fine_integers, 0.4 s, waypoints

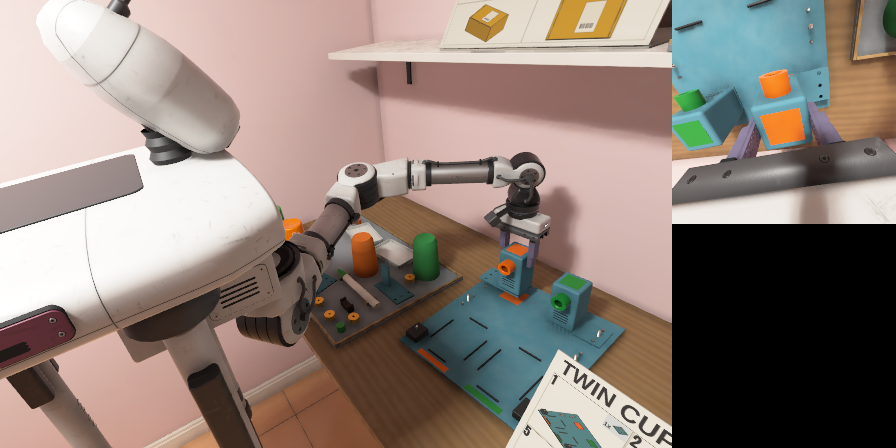R 834 -30 934, 0 0 -100, -10 100 0, 58. Base. Camera 141 -529 1508, 37 80 -48, 86 -48 -15
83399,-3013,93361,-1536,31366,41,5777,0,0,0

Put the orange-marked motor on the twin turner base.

83399,-3013,92961,-1528,31369,41,4776,-21,24,1
